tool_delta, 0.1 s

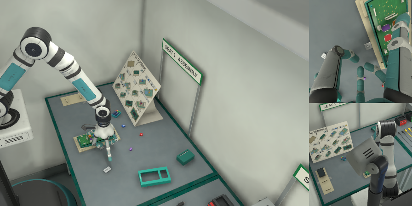R -179 1124 990, -1 100 0, 78 1 63, 20, tips 0 -18 133, 109 -35 133, 10 15 133, -10 15 133, -112 -37 130. Base. Camera 1182, 5 64 77, 100 -7 0

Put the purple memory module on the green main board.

R475538502500500537500t500500500i504499496m500500500r500500500l498499498 B500500500
